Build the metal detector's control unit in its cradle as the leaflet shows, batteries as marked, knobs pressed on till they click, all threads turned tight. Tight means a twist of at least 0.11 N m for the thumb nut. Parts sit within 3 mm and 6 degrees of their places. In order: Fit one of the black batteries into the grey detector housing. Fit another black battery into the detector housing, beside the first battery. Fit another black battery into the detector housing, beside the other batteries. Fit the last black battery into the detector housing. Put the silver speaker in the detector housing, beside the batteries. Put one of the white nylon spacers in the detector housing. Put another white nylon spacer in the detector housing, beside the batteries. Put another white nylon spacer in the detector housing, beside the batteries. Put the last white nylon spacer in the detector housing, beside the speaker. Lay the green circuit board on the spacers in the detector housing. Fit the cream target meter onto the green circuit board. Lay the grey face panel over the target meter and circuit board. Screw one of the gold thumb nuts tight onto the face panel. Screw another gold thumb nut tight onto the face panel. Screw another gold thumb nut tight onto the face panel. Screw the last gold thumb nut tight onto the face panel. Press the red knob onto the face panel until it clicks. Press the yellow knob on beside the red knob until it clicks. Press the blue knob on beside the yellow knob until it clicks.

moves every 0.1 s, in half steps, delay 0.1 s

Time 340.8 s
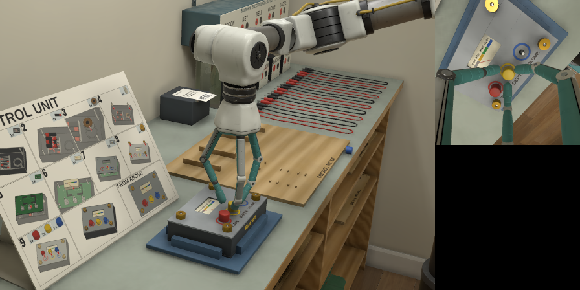C523 R512637510500600500593500464026t500480700i517510699m483510699e561567585

hold
hold
hold
Rt500506500i496498500m503498500
hold
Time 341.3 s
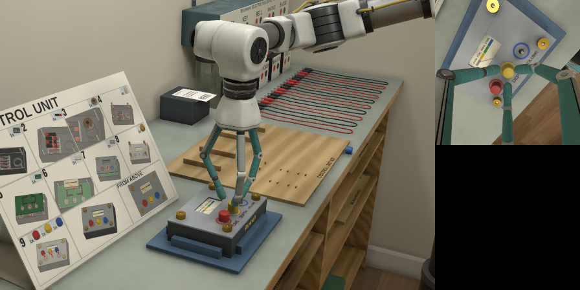C523 R512635510500600500593500464026t500481700i517510699m483510699e561566585

R502500499t500506500i496498500m503498501
Rt500506500i496497500m503498500
Rt500506500i496497500m504498500
Rt500506500i496498500m505497500
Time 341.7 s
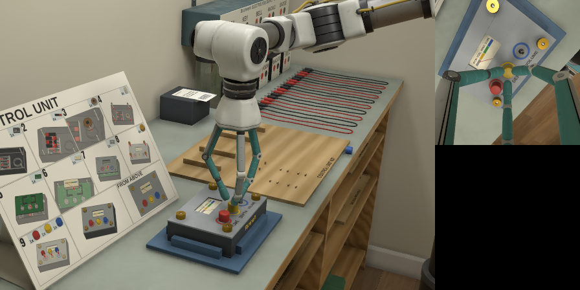C523 R512635510500600500593500464014t500489700i512507699m487508700e561567585

Rt500506500i496498500
Rt500505500i496498500m504498500
Ri496498500m504497500
Ri495497500m504497500
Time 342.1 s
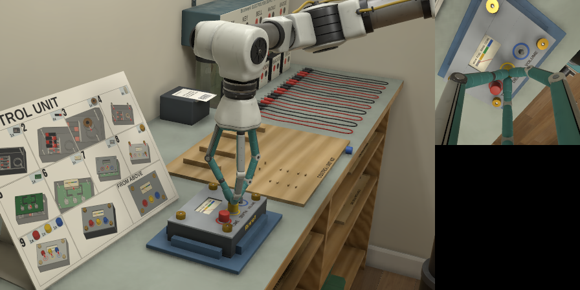C523 R513635510500600500593500464001t500496700i507504700m492505700e561567585

Rm505497500
Rt500505498i495497498m505497498
Rt500506498i494496497m506496497
hold
Rt500506498i494495497m507496497
hold
R503504496m506496497
R503510496
R501518497
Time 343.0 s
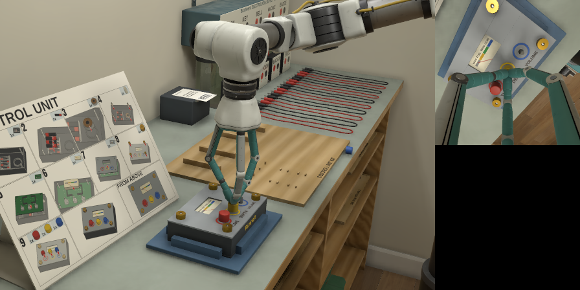C523 R513636510500600500593500464000t500496700i505504700m494503700e561567585

R501522497t500508497i491494496m509494496
R501528497t500514494i483489492m517490492
R501530497t500518492i478486489m522487489
R501532497m521487490
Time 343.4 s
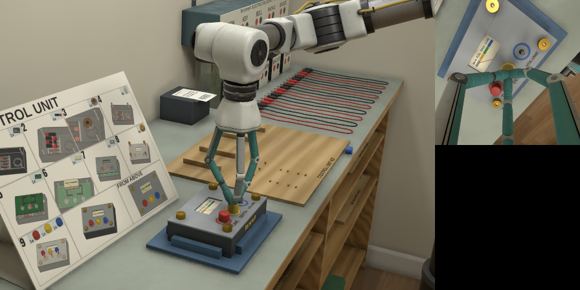C523 R512636510499600500593500464000t500497699i504504699m495504699e561567585

hold
hold
R501512497i480487491
R502492499t500511496i486491494m514491494
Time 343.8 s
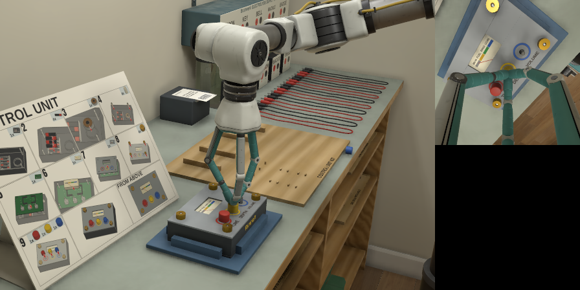C523 R512636510499600500593501464000t500497699i504504699m495503699e561567585

R508474507t500499499i498498498m502498498
R520456521t500495501i503500501m498500501
R547452555502500504500t500490501i508503501m493504501
R572464589503500505500t500486501i512506501m489507501
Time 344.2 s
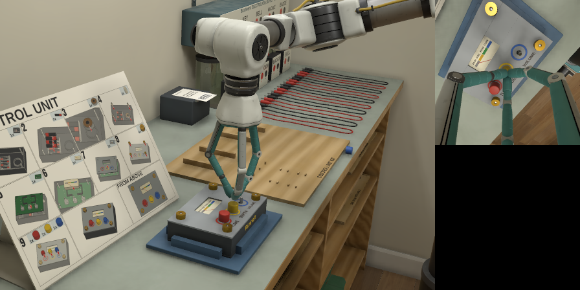C523 R514633512500600500593500464002t500493699i506504699m493503699e561566586

R591480615503500505500t500486500i513508500m487508500e563508630
R601490626503502505500i508505500
R605496629503502505500m496502500
R604498627503500505500t500499500
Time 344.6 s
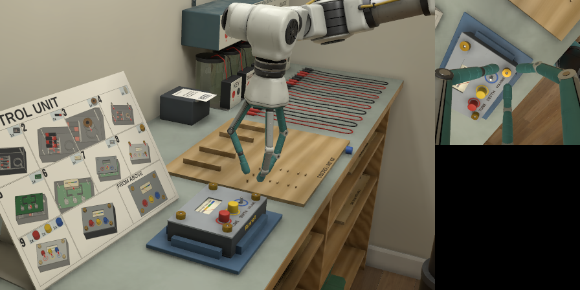C523 R527629530496600501593504464033t500477700i520511700m480512699e569566605

R604500627504500504500
R604502627504500504500
R604506627504500504500
R604508627504500504500
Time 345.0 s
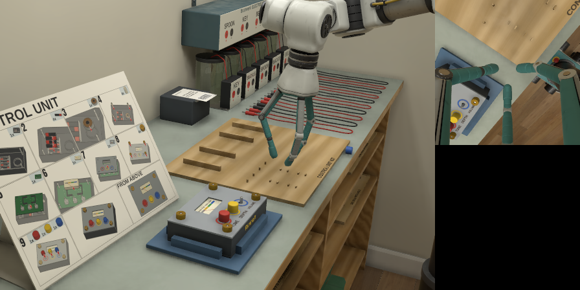C523 R544630552492600503593508464033t500477700i520511700m480512700e586566626

R603510625504500504500
R603512625503500505500
R603516625503500505500
R601518626503502505500
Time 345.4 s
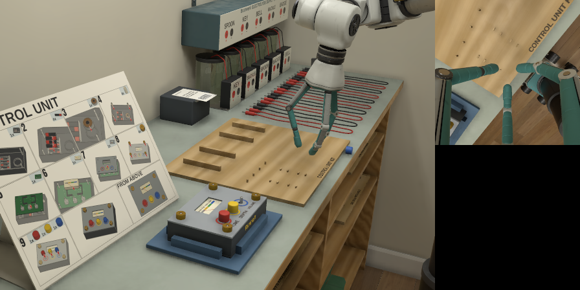C523 R560632573488599504592512464033t500477700i520511700m480512700e610563643

R603520625504502504500
R603522625504500504500
R603524625504500504500
R600526624503500505500
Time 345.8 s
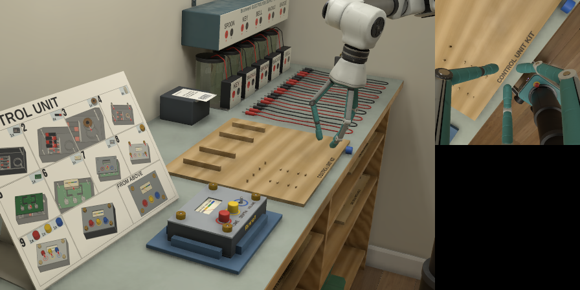C523 R576635594485599506592516463033t500477700i520511700m480512700e642555653

R600528624503500505500
R596528620504500507500
R582524602
R563516576
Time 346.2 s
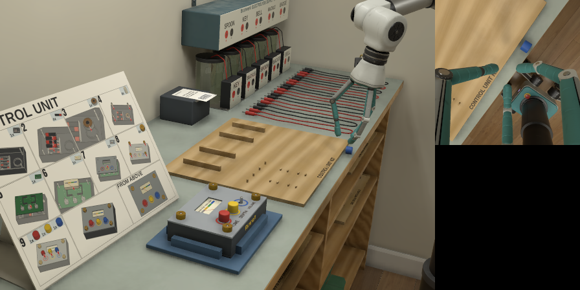C523 R592640614482598507591519464034t500477700i520511700m480512700e674542652

R538508546
hold
hold
R502500499
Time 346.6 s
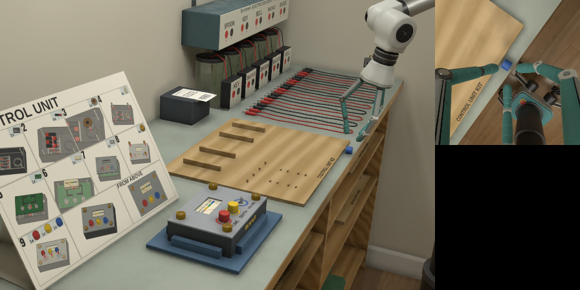C523 R598642622481598507591520464034t500477700i520511700m480512700e685534648

hold
R500498496501500502500
R500498496
hold
hold
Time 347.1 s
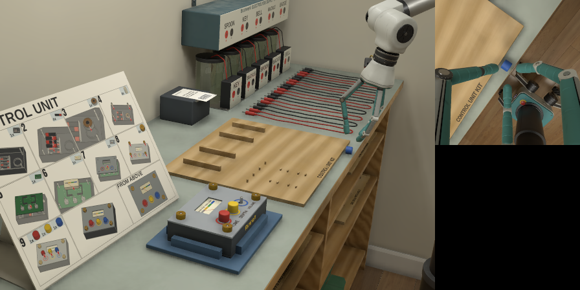C523 R598642622481598508591521464034t500477700i520511700m480512700e686533648

R496514497500504500500
R493530499
R490544498500506500500
R489548501
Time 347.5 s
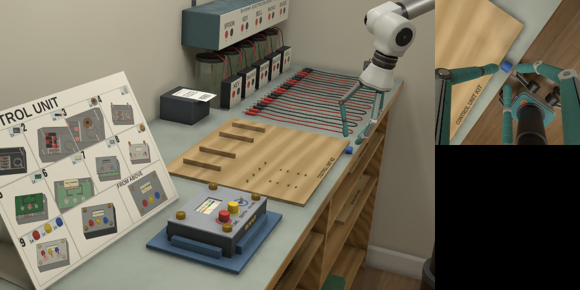C523 R597645622481598508590521462034t500477700i520511700m480512700e684534649

R491544500
R494538501
R496524497
hold
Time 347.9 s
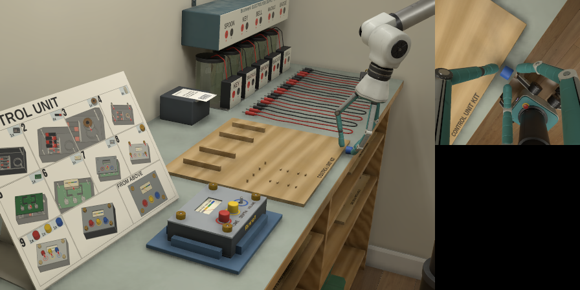C523 R596652623481598508590521461034t500477700i520511700m480512700e680538650

hold
Rt500503500i497498500m503499500
Rt500505500i495497500m505497500
Rt500505500
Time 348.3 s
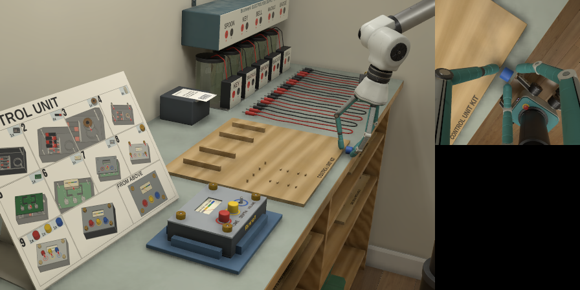C523 R595653623481598508590521461028t500480700i517510700m482510700e680539650

R501498497t500505500i495497500m504497500
Rt500506500i495497500m505497500
R501500497t500506500i495497500
Rt500502499i498499499m502499499
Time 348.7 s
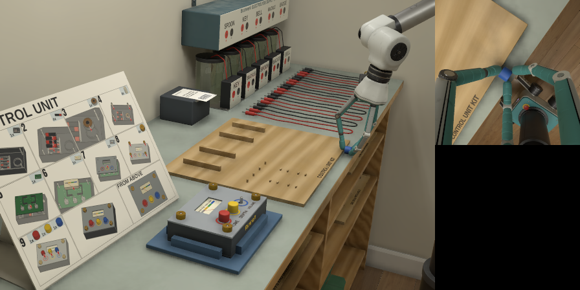C523 R595653623480598508590521461019t500483700i513507700m486508700e680539650

Rt500506497i493496497m507496497
Rt500510496i488493495m512493495
Rt500513496i486492494m514492494
Rt500512497
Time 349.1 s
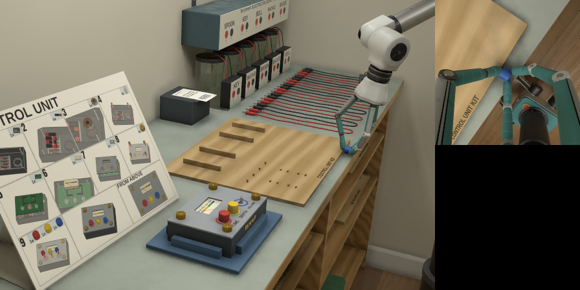C523 R595653623480598508590521461017t500484699i512507699m487507699e680539650

Rt500511497m513492495
hold
hold
R493482495
R479466493
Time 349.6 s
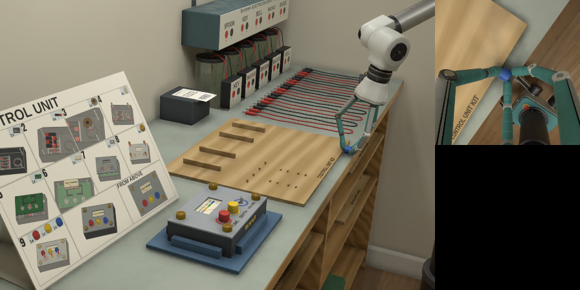C523 R595653623480598508590521461016t500484699i511507699m488507699e680539650

R446464487
R417474481
R399488477e413548519
R401496476e407546515
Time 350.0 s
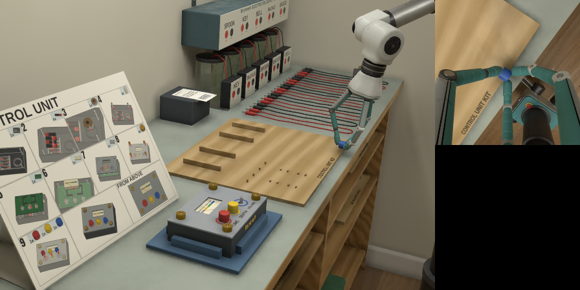C523 R589649622481598508590521461016t500484699i511507699m488507699e675542651

R426506481
R458514487
hold
R496508497
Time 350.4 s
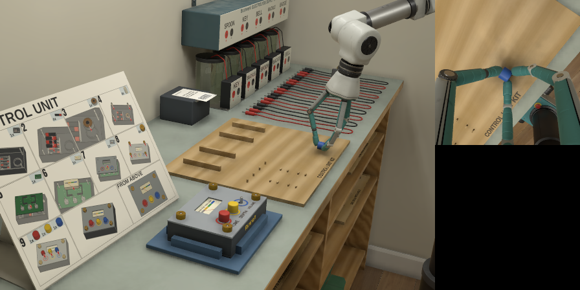C523 R575650619481598508590521461016t500484699i511507699m488507699e662549653

hold
hold
hold
hold
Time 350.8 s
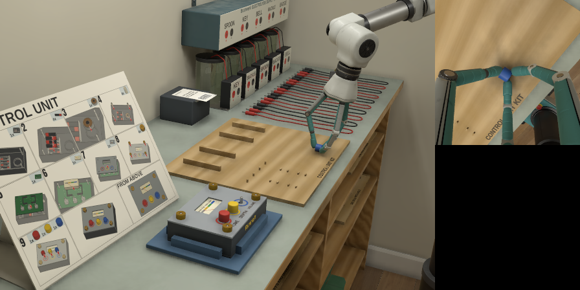C523 R575651619481598508590521461016t500484699i511507699m488507699e661549654

Ri487491495m513491495
hold
R500496496
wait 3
Rt500508497i490493496m509493496
R501496497t500503499i497498499m503498499
Rt500499500i501500500m500501500
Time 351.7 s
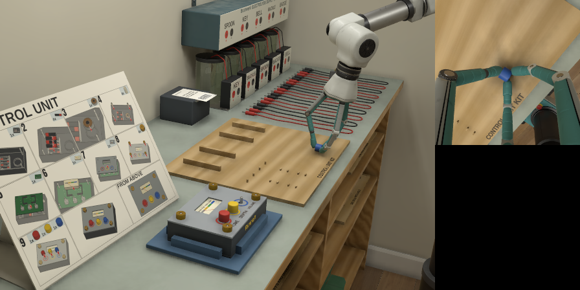C523 R575651619481598508590521461016t500484699i512507699m487507699e661549654

Rt500499500i501501500m499501500
Rt500498500i501501500m499501500
Rt500498500i502501500m498501500
Rt500495500i506503500m495502500
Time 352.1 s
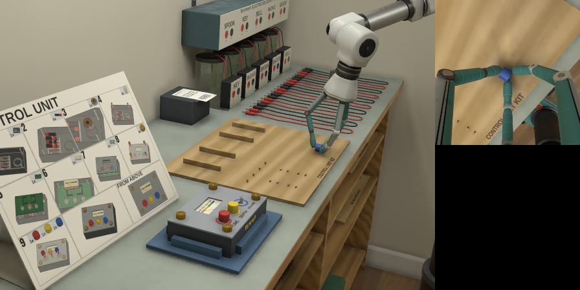C523 R575651619481598508590521461021t500482699i513508699m486509699e661549654

Rt500492500i509505500m492504500
hold
hold
Rm498501500
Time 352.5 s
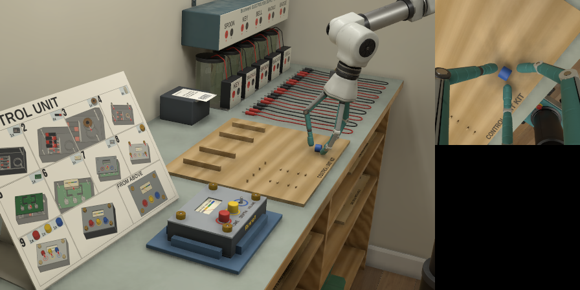C523 R575651619481598508590521461038t500474699i522513700m478512699e661549654

hold
R501496497
R501484497499506498500
R499472498496514497500
R496472497494528496500
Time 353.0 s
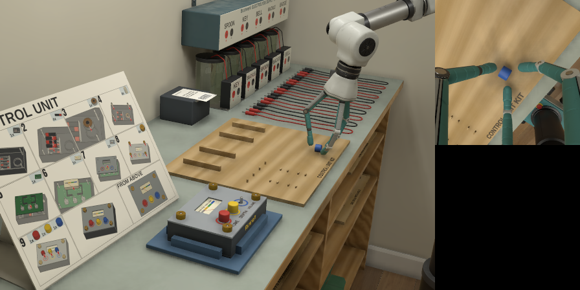C523 R575650619481598508589520460040t500473699i523513700m477513699e661549654

R493480499489544496500
R493490499487554493500
R491492500487560493500
R492494502487562493500
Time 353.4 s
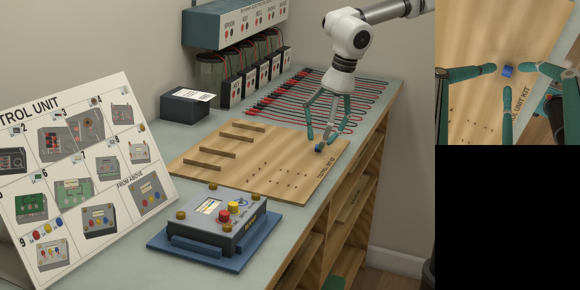C523 R574647619486599506578515439040t500473699i523513700m477513699e660549654

R491494500489562492500
R492494502489562492500
R491494500491562491500
R492494502490562489500
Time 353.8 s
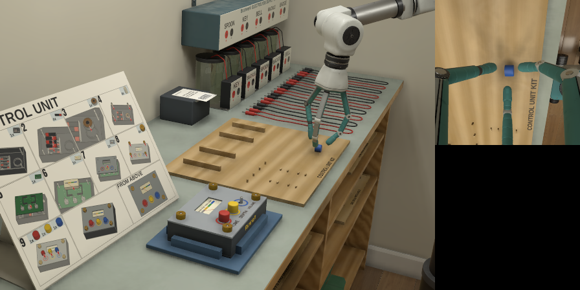C523 R573646619492600504553508415040t500473699i523513700m477513699e656551654

R491494500493560490500e478504500
R491494500493556490500
R494494501496548491500
R495496498497532495500
